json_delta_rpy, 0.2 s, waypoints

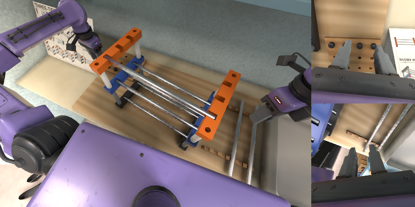R 328 -226 295, -7 -3 -100, 51 -86 -1, 27. L 460 459 174, 0 0 -100, 23 97 0, 49. Base. Head 20 64. Camera 108 21 633, 41 15 -90, 34 -94 0

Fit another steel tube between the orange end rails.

{"right": {"position": {"x": 10.0, "y": -49.5, "z": -48.2}, "rotation": {"roll": -0.1, "pitch": -1.1, "yaw": -10.0}}, "left": {"position": {"x": -0.1, "y": 0.1, "z": -0.2}, "rotation": {"roll": 0.1, "pitch": 0.0, "yaw": 0.0}}}
